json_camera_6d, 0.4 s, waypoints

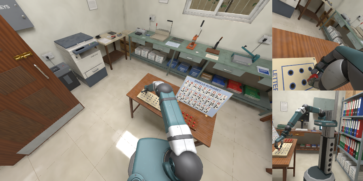R 121 20 1129, 0 63 77, -8 -77 63, 7, tips 15 35 124, 21 58 125, 4 57 125. Base. Camera 962, 0 -63 -78
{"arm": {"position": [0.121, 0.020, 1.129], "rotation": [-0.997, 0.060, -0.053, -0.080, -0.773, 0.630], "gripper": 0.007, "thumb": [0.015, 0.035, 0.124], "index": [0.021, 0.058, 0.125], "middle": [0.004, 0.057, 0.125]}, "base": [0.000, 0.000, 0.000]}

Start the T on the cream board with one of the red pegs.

{"arm": {"position": [0.118, 0.033, 1.139], "rotation": [-0.997, 0.056, -0.044, -0.071, -0.774, 0.629], "gripper": 0.000, "thumb": [0.016, 0.048, 0.120], "index": [0.020, 0.047, 0.122], "middle": [0.004, 0.054, 0.124]}, "base": [0.000, 0.000, -0.001]}
